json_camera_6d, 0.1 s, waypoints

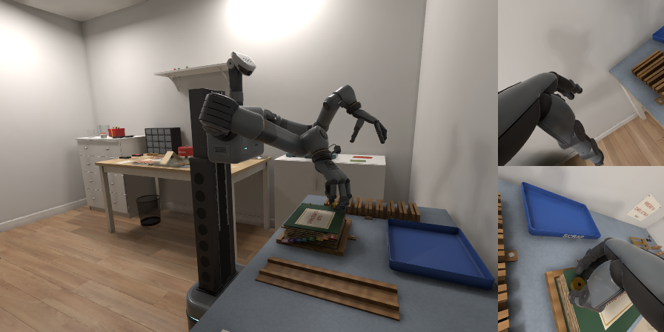R 276 115 810, 2 98 19, 31 18 -94, 30, tips 17 24 123, 26 70 125, 6 70 125, -13 41 66. L 506 -111 1096, 3 98 19, -89 -6 46, 96, tips 17 13 122, 29 -106 123, 6 -107 125, -18 -107 121. Base. Camera 348, -3 -98 -19
{"right": {"position": [0.276, 0.115, 0.810], "rotation": [0.952, -0.082, 0.296, 0.306, 0.177, -0.935], "gripper": 0.030, "thumb": [0.017, 0.024, 0.123], "index": [0.026, 0.070, 0.125], "middle": [0.006, 0.070, 0.125], "ring": [-0.013, 0.041, 0.066]}, "left": {"position": [0.506, -0.111, 1.096], "rotation": [-0.459, 0.183, -0.869, -0.888, -0.061, 0.456], "gripper": 0.096, "thumb": [0.017, 0.013, 0.122], "index": [0.029, -0.106, 0.123], "middle": [0.006, -0.107, 0.125], "ring": [-0.018, -0.107, 0.121]}, "base": [0.000, 0.000, 0.000]}

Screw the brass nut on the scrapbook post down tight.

{"right": {"position": [0.277, 0.115, 0.810], "rotation": [0.832, -0.133, 0.538, 0.553, 0.150, -0.819], "gripper": 0.031, "thumb": [0.017, 0.023, 0.124], "index": [0.026, 0.070, 0.125], "middle": [0.006, 0.070, 0.125], "ring": [-0.013, 0.041, 0.066]}, "left": {"position": [0.507, -0.111, 1.097], "rotation": [-0.459, 0.184, -0.869, -0.888, -0.060, 0.456], "gripper": 0.096, "thumb": [0.017, 0.013, 0.122], "index": [0.029, -0.106, 0.123], "middle": [0.006, -0.107, 0.125], "ring": [-0.018, -0.107, 0.121]}, "base": [0.000, 0.000, -0.001]}
